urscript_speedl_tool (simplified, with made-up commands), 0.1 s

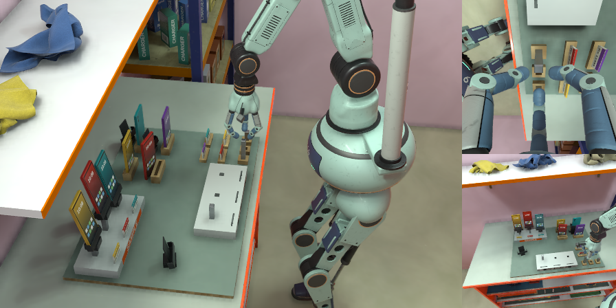R 38 1110 1457, 0 100 0, -79 0 61, 31, tips 0 -23 146, 20 11 147, -20 12 147. Base. Camera 1231, 0 63 77, 100 0 0

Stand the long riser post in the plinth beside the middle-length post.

speedl(in_tool([-0.001, 0.000, 0.035, 0.00, 0.00, 0.00]), a=5)
rq_move(200)
set_thumb([0.000, 0.000, 0.000])
set_index([0.000, 0.000, 0.000])
set_middle([0.000, 0.000, 0.000])
set_base([0.000, 0.000, 0.00])
